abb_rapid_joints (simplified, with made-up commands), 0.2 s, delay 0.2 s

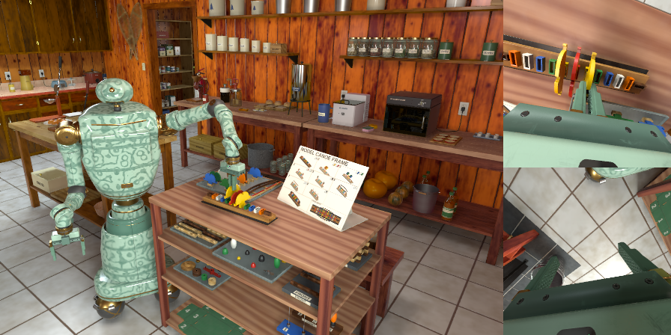R joints 6 -2 11 106 137 124 126, 372 -295 617, 0 0 -100, 0 100 0, 110. L joints -43 135 28 76 -76 76 -71, 567 433 913, 0 0 -100, -86 -51 0, 6. Torso joints 242. Base. Camera 2040 -100 1569, -87 37 -34, 39 92 0
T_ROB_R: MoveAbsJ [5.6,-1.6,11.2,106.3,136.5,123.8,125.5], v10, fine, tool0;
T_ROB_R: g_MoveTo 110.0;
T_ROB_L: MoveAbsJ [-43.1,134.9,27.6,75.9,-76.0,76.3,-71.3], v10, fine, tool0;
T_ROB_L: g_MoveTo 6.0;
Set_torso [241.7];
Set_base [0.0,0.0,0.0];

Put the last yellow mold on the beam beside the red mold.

T_ROB_L: MoveAbsJ [-44.2,134.8,27.7,76.1,-76.0,74.9,-70.6], v30, fine, tool0;
T_ROB_L: g_MoveTo 0.0;
Set_base [0.0,-0.1,0.0];
